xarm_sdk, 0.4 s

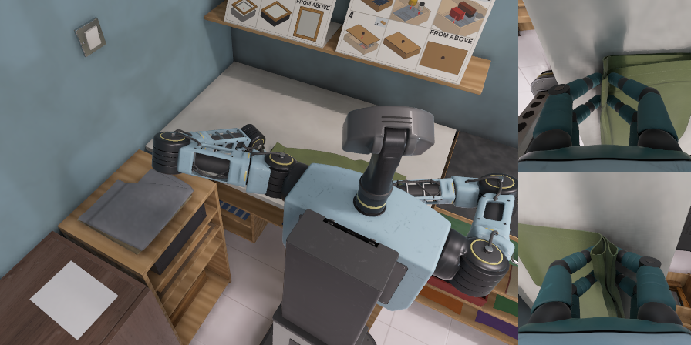R 319 28 23, 37 -1 -93, -93 2 -37, 4, tips 19 -11 129, 19 9 128, -19 10 129, -19 -9 129. L 279 426 26, 19 -1 -98, 98 -3 19, 5, tips 19 12 129, 19 -10 129, -19 -10 129, -19 10 129. Base. Camera -476 -71 1072, 55 36 -75, 54 -84 -2
right.set_servo_cartesian([318.7, 28.4, 23.3, -158.0, -0.2, -91.4])
right.set_gripper_position(29)
right.move_thumb(18.7, -10.8, 129.0)
right.move_index(18.6, 9.2, 128.5)
right.move_middle(-18.6, 10.2, 128.7)
right.move_ring(-18.6, -9.3, 128.7)
left.set_servo_cartesian([279.0, 426.1, 25.6, 168.9, 0.0, 88.3])
left.set_gripper_position(39)
left.move_thumb(18.6, 11.5, 129.5)
left.move_index(18.6, -9.9, 129.1)
left.move_middle(-18.6, -9.8, 129.0)
left.move_ring(-18.6, 9.8, 129.0)
base.move(0.0, 0.0, 0.0)

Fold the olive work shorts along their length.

right.set_servo_cartesian([297.8, 28.7, 24.1, -173.2, 0.1, -91.4])
right.set_gripper_position(329)
right.move_thumb(18.7, -28.3, 131.1)
right.move_index(18.6, 27.9, 130.9)
right.move_middle(-18.6, 27.8, 130.7)
right.move_ring(-18.6, -27.6, 130.8)
left.set_servo_cartesian([266.4, 426.0, 26.6, 177.1, -0.1, 88.3])
left.set_gripper_position(295)
left.move_thumb(18.6, 26.0, 131.1)
left.move_index(18.6, -26.8, 131.5)
left.move_middle(-18.6, -26.7, 131.6)
left.move_ring(-18.6, 26.4, 131.6)
